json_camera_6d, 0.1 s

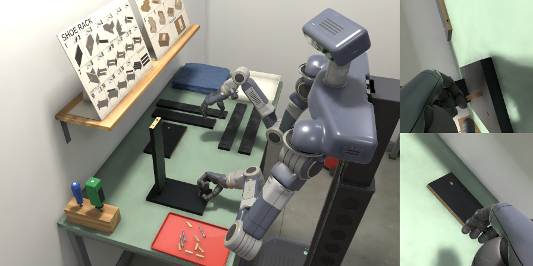R 59 -76 1604, -1 79 62, -100 -4 4, 51, tips 15 14 124, 21 79 126, 4 80 125, -13 80 122, -27 82 109. L -2 246 1379, -76 65 0, 45 53 -72, 7, tips 18 -31 106, 18 -63 108, 6 -43 74, -10 -40 66, -21 -39 60. Base. Camera 1093, 0 -79 -62
{"right": {"position": [0.059, -0.076, 1.604], "rotation": [-0.055, 0.617, -0.785, -0.998, -0.040, 0.038], "gripper": 0.051, "thumb": [0.015, 0.014, 0.124], "index": [0.021, 0.079, 0.126], "middle": [0.004, 0.080, 0.125], "ring": [-0.013, 0.080, 0.122], "little": [-0.027, 0.082, 0.109]}, "left": {"position": [-0.002, 0.246, 1.379], "rotation": [0.464, 0.546, 0.698, 0.448, 0.534, -0.717], "gripper": 0.007, "thumb": [0.018, -0.031, 0.106], "index": [0.018, -0.063, 0.108], "middle": [0.006, -0.043, 0.074], "ring": [-0.010, -0.040, 0.066], "little": [-0.021, -0.039, 0.060]}, "base": [0.000, 0.000, 0.000]}

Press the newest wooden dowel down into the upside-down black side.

{"right": {"position": [0.060, -0.076, 1.604], "rotation": [-0.055, 0.617, -0.785, -0.998, -0.039, 0.039], "gripper": 0.050, "thumb": [0.015, 0.014, 0.124], "index": [0.021, 0.080, 0.126], "middle": [0.004, 0.080, 0.125], "ring": [-0.013, 0.080, 0.122], "little": [-0.027, 0.082, 0.110]}, "left": {"position": [-0.002, 0.251, 1.382], "rotation": [0.464, 0.546, 0.698, 0.449, 0.534, -0.716], "gripper": 0.007, "thumb": [0.018, -0.031, 0.106], "index": [0.018, -0.062, 0.108], "middle": [0.006, -0.044, 0.074], "ring": [-0.010, -0.040, 0.065], "little": [-0.021, -0.039, 0.060]}, "base": [0.000, 0.000, 0.000]}
